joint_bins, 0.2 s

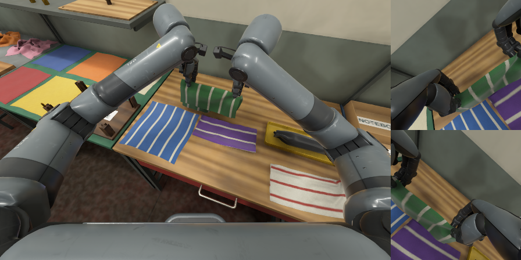R joints 44 45 -33 122 45 -113 76, 537 -146 942, -19 7 -98, 93 -32 -20, 0, tips 17 43 122, 24 57 124, 6 54 123, -14 42 56. L joints 60 33 -43 101 52 -94 42, 600 23 941, -19 7 -98, -92 33 20, 0, tips 18 -43 121, 25 -59 125, 6 -55 124, -14 -43 57. Torso joints 561. Base. Head 0 55. Camera 122 0 1305, 57 0 -82, 0 -100 0

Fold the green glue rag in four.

129 129 127 129 129 129 129 0 128 128 128 128 128 128 128 128 128 128 128 128 127 129 129 132 126 127 130 0 128 128 128 128 128 128 128 128 128 128 128 128 128 128 128 128 128 128
